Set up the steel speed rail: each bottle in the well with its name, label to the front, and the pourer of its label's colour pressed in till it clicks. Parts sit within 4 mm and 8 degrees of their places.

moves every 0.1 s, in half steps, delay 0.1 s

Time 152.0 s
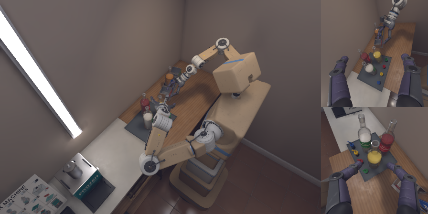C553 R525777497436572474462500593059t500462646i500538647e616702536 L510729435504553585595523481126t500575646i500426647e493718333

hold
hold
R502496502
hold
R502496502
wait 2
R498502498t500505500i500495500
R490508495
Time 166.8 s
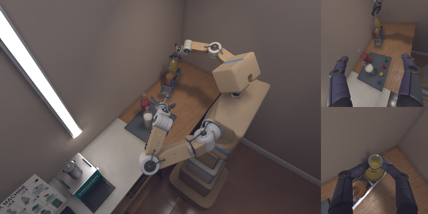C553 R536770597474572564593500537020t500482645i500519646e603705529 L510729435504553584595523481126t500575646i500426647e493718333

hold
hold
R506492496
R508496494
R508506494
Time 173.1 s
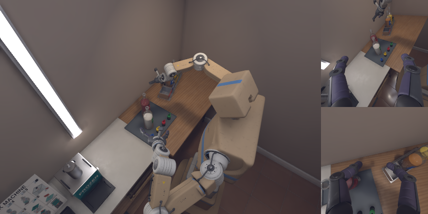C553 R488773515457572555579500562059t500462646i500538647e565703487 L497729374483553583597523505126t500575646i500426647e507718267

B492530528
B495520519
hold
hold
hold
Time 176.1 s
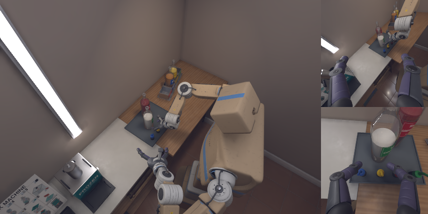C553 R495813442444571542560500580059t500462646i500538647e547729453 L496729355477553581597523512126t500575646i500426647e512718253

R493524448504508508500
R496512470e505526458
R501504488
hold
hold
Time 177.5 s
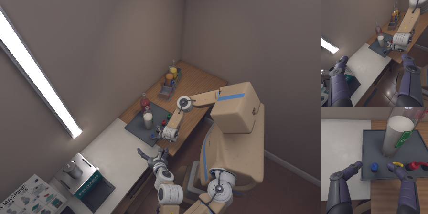C553 R493819430443567548564500577059t500462646i500538647e547738436 L496729355477553582597523512126t500575646i500426647e512718253

R502502504t500505500i500495500
R500510504
R498524506t500505500i500495500
R498534506t500506500i500495500
R496544508t500505500i500495500
R496550508t500506500i500495500e514532495
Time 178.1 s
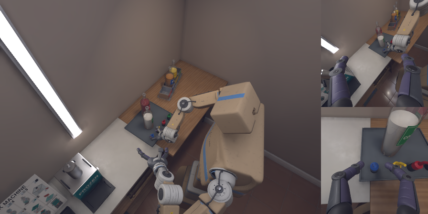C553 R492824431443567548564500576048t500467646i500533647e547740436 L496729355477553582597523512126t500575646i500426647e512718253

R496546508t500506500i500495500e516534495
R496540508t500506500i500495500e516530495
R498526506t500506500i500495500e512520495
R502516506t500506500i500495500e508514500
Rt500506500i500495500e502506500
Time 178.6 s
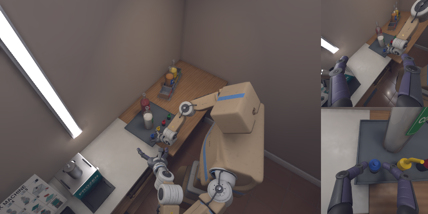C553 R490836433443567548564500576032t500477646i500526647e551748434 L496729355477553582597523512126t500575646i500426647e512718253

Rt500503500i500495500
Rt500502499i500499499
R502498502t500517493i500476491
Rt500531483i500457475
Rt500540474i500447461
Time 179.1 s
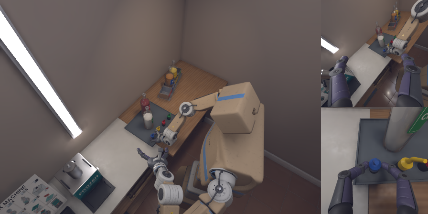C553 R490837433443567548564500577024t500481646i500522646e551749434 L496729355477553582597523512126t500575646i500426647e512719253

R504494500t500539475
R504488502i500447461
R504476502t500537477
R504456502
R504440504
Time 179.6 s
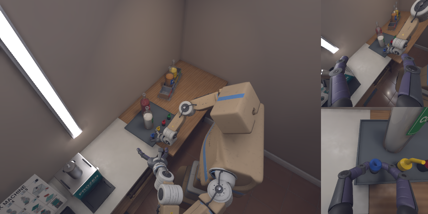C553 R490835433443567548564500577022t500483645i500522646e551747435 L496729355477553582597523512126t500575646i500426647e512719253

R507428514
R512426527500500498500
R519432549498498498500
R524438571498498498500
R531440586498496496500
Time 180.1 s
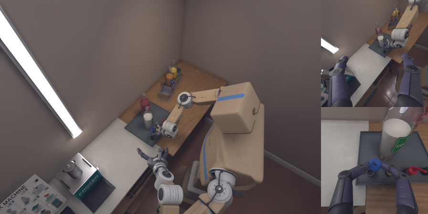C553 R492818438443568546563500578022t500483645i500522646e549738448 L496729355477553582597523512126t500575646i500426647e512719253

R534442596498496494500
R534446598498496494500
R534450598498496496500
R530454602498494498500
R524460605498494498500
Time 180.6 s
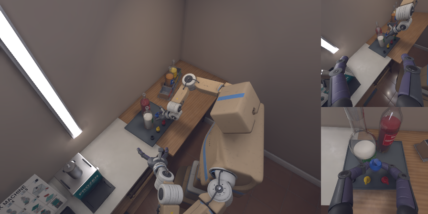C553 R501802466443571541559500581022t500483645i500522646e563721482 L496729355477553582597523512126t500575646i500426647e512719253

R520466605500492498500
R517470609500492500500
R515472609500492502500
R513472609500490502500
R512472607500490502500
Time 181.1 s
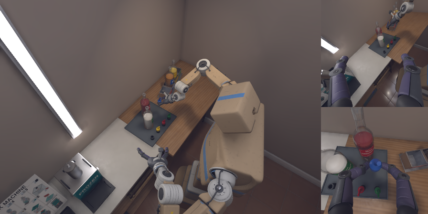C553 R505795492441572538554500584022t500483645i500522646e583714497 L496729355477553582597523512126t500575646i500426647e512719253

R515472609502490502500
R514474607502490500500
R515474609500490500500
R512472605500492502500
R514472607502492502500
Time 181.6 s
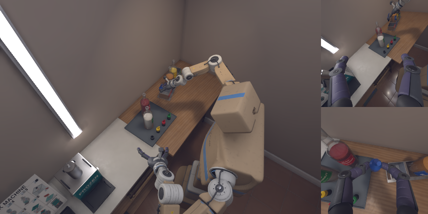C553 R508788524437571532546500589022t500483645i500522646e603712503 L496729355477553582597523512126t500575646i500426647e512719253

R516470605502492502500
R520466603
R524462597
R528458599502502504500
R532454594
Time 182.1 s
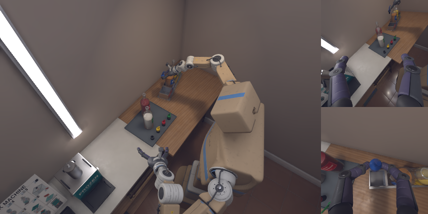C553 R512781550435570530542500591022t500483645i500522646e604711503 L496729355477553581597523512126t500575646i500426647e512719253

R536454594502504504500t500536478i500447460
R531456584502506504500
R529462576502506504500
R521472553e439524482
R514480531e451532483
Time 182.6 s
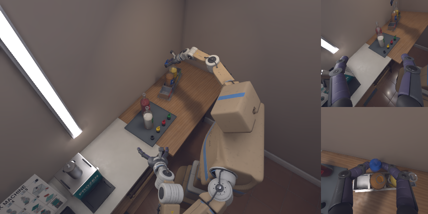C553 R521770576434567532545501589022t500483645i500521646e591714500 L496729355477553581597523512126t500575646i500426647e512719253

R507486512e469524490
R504492500502502502500e488510495
hold
hold
R510496491502502500500
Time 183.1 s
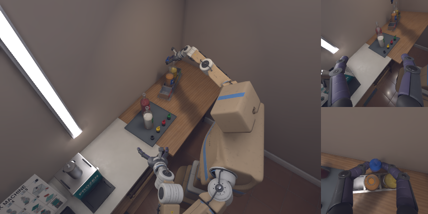C553 R522768580434567533545501589022t500483645i500521646e588717499 L496729355477553581597523512126t500575646i500426647e512718253

R517496483
R528498470500504500500
R534500464498506500500
R526508468
R515520479500502500500
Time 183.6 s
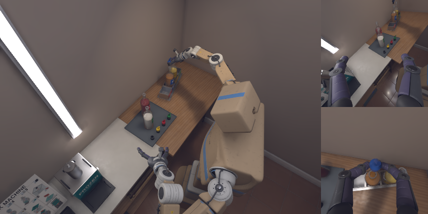C553 R527769575435567536549501587022t500483645i500521646e607709504 L497729355477553582597523512126t500575646i500426647e512719253

R505530490500500500500
R502532494
R502530496
R502528496
R502524496
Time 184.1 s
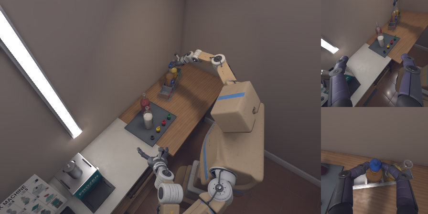C553 R528777574435567536549501587022t500483645i500521646e607712504 L496729356477553581597523512126t500575646i500426647e512719253

R504524494
R504530496
R504532496t500537476i500447462
hold
hold
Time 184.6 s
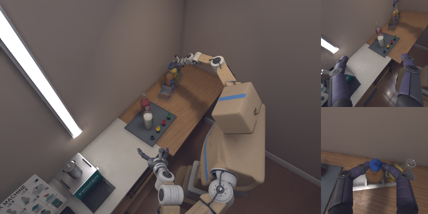C553 R528779573434565538549500587021t500484644i500522645e605715503 L496729354477553582597523512126t500575646i500426647e512719253

R506530498
hold
R506528498
R506518498
R506508498
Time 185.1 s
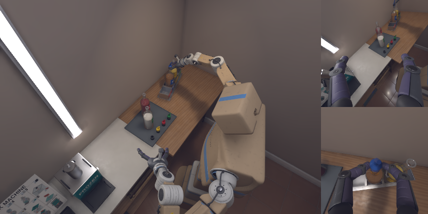C553 R528779573434565537549500587021t500484644i500522646e605715503 L496729355477553582597523512126t500575646i500426647e512719253

R506498498
R506490498
R506488496
hold
R504490496
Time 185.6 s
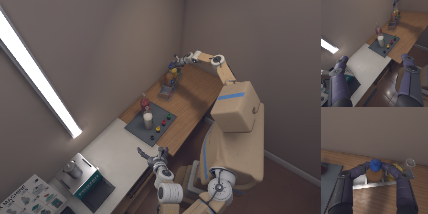C553 R528779574435567536549500587022t500483644i500522646e607713504 L496729356477553581597523512126t500575646i500426647e512719253

hold
hold
R502494494t500529485i500456475
R502496494t500511496i500483495
Rt500499500i500501500
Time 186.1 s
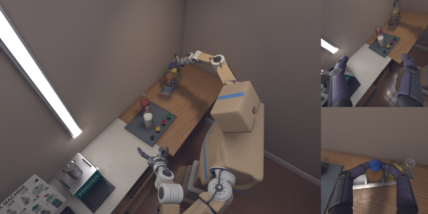C553 R528779573435567536549500587022t500483645i500522646e607713504 L496729355477553581597523512126t500575646i500426647e512719252

Rt500497500i500503500
hold
Rt500499499
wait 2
R502496494i500499500
R502496492
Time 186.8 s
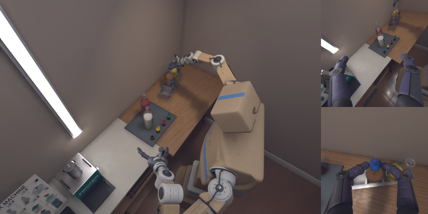C553 R528779573435567536549501587029t500479644i500525646e607713504 L496729355477553581597523512126t500575646i500426647e512719253

hold
hold
R500494494t500499500
R500486494t500485501i500513500
R502476496t500483502i500515500
R504464494500502500500i500515499
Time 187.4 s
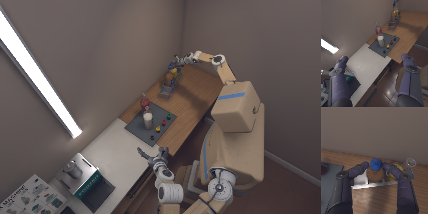C553 R528777573435567536549501587041t500472645i500530647e608712504 L496729355477553581597523512126t500575646i500426647e512719253

R505460490500506500500i500506500
R511480481500512498500t500497500i500501500
R516508471500518498500i500498500e526492500 Le498500502
R517536455498522498500i500498500
R512554441498524498500
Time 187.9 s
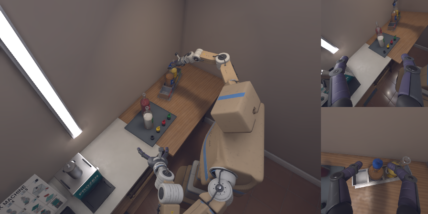C553 R530774569439567541556500583061t500462646i500539646e613709504 L496729355477553581597523512126t500575646i500426647e512718253

R502554426498520496500
R489546415496514494500
R480532405494508492500
R474524401494504492500
R472522400494502492500
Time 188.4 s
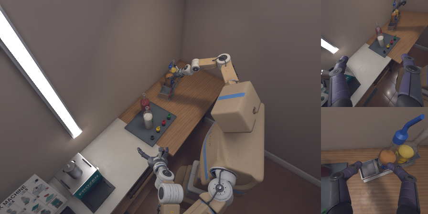C553 R528788547449572548569500572060t500461646i500538646e612711504 L496729355477553581597523512126t500575646i500426647e512718253

R472522398494502492500
R472524396492504492500
R472522400492504492500
R472522400494504492500
R472522400494504492500
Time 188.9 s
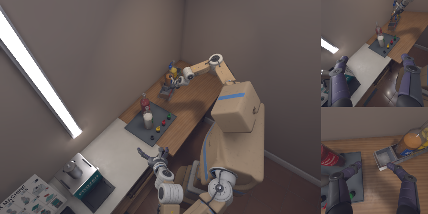C553 R520795520456578545571500570060t500461646i500538646e595711502 L496729355477553581597523512126t500575646i500426647e512718253

R474524399494504492500
R478526399494502494500
R480528397496502498500
R482528399500504500500
R482530401500504500500e414524437
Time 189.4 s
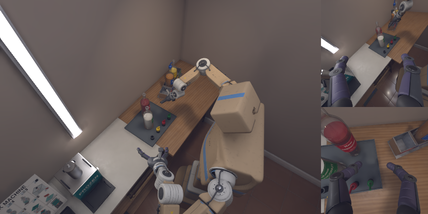C553 R513803493460582542573500568060t500461646i500538646e574715491 L496729355477553581597523512126t500575646i500426647e512718253

R482530399500504500500e413524423
R484530399500504500500e419524419
R486530401500504500500
R486530401502504500500
R486532401502504500500e444532399
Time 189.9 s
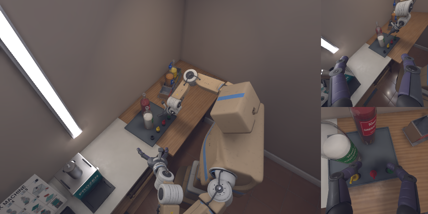C553 R508812466462581544575500566060t500461646i500538646e553723470 L496729355477553582597523512126t500575646i500426647e512718253

R487528409e452516399
R487522423500502502500e465508412
R493514446e482512441
R498508468
R501502488
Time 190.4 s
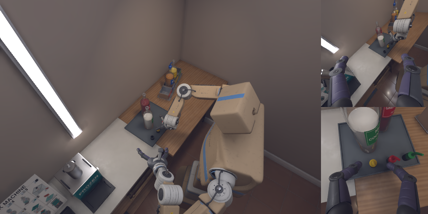C553 R504818445462581545577500564060t500461646i500538646e546727450 L496729355477553582597523512126t500575646i500426647e512718253

R502500498
hold
hold
hold
hold
R504496504500502500500
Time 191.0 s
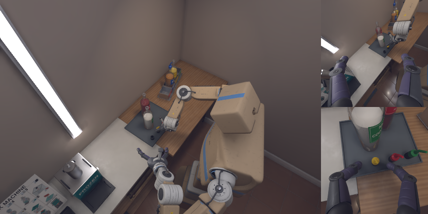C553 R504819444462581545576500565060t500461646i500538646e546727449 L496729355477553582597523512126t500575646i500426647e512718253

R504498508
R502498506500500500500
hold
hold
hold
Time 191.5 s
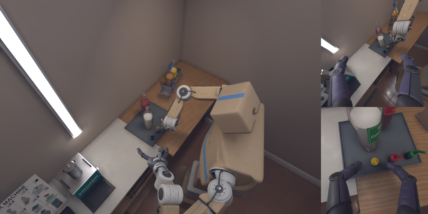C553 R504819445463581545577500564060t500461646i500538646e546727450 L496729355477553582597523512126t500575646i500426647e512718253

R502504502t500505500i500495500
R502512504
R500524508t500505500i500495500
R497534510t500505500i500495500
R497544510t500505500i500495500
R495548512t500505500i500495500
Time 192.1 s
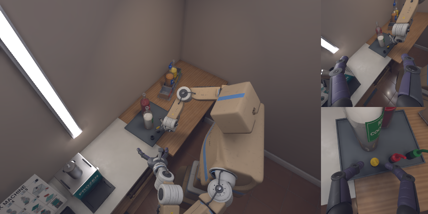C553 R503825447463581546577499564048t500468646i500532646e547732449 L496729355477553582597523512126t500575646i500426647e512718253

R495546512t500505500i500495500
R497540510t500505500i500495500
R498526506t500505500i500495500e510526501
R500516504t500505500i500495500e510522507
Rt500505500i500495500
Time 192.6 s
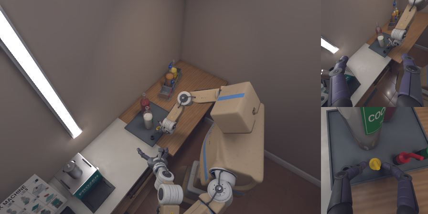C553 R501836449463581546577499564033t500475646i500525646e549740448 L496729355477553582597523512126t500575646i500426647e512718253

R504500502t500505500i500495500
Rt500505500i500495500
Rt500507498i500490497
R502496502t500522490i500468484
R502490502t500535479i500451467
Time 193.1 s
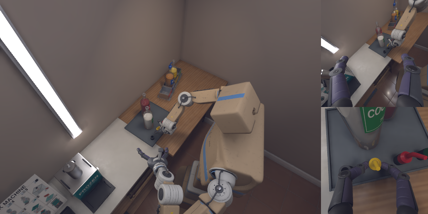C553 R501837449463581545577500564024t500481646i500521646e549740448 L496729355477553582597523512126t500575646i500426647e512718253

R504478502t500538476i500448461
R504458502i500448461
R502442504
R503432512
R506428526500498500500i500447461
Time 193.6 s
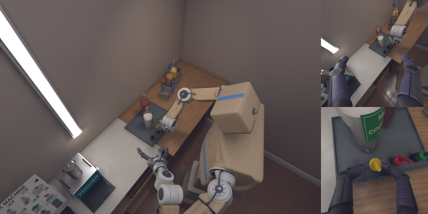C553 R502825450462581545577500564021t500482645i500521646e548732453 L496729355477553582597523512126t500575646i500426647e512718253

R507430548
R508434568500496500500
R509440586500494500500
R510444594500494500500
R510444596500494498500
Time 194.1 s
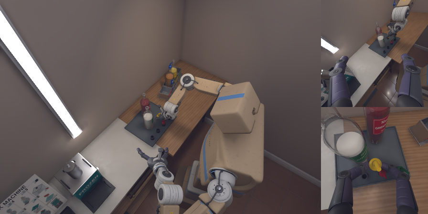C553 R503809469460581543574500568021t500482645i500521646e555718473 L496729355477553582597523512126t500575646i500426647e512718253

R512444597500494498500
R510444596500494500500
R510444596500494500500
R510442598500492500500e569460552
R512444597500492502500
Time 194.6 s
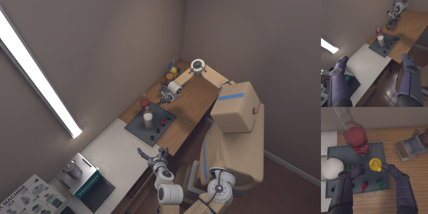C553 R505794495458581541569500572021t500482645i500521646e573706491 L496729355477553582597523512126t500575646i500426647e512718253

R510442598500494502500
R510444596500494500500
R510444596500494500500
R510442598500492500500
R510444594502492500500
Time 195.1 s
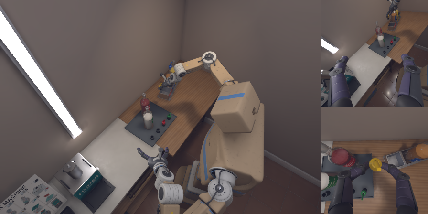C553 R507780521455581537564500576021t500482645i500521646e589701499 L496729355477553582597523512126t500575646i500426647e512718253

R510442596502494502500
R510444594502494500500
R510442594500494500500
R509446582500494500500
R508456572502496500500
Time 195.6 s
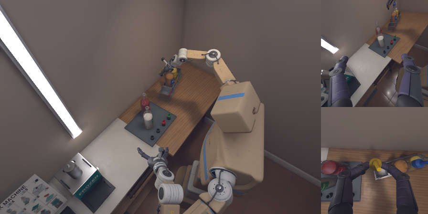C553 R509765547453581534560501580021t500482645i500521646e592698499 L496729355477553581597523512126t500575646i500426647e512718253

R507468552502496500500
R506478530
R503486512
hold
hold
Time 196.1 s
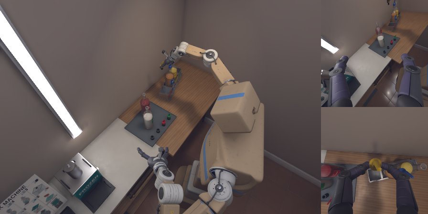C553 R510761555452581534558500581021t500482645i500521646e588697497 L496729355477553581597523512126t500575646i500426647e512718253

hold
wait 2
R504496492
R503496490
hold
hold
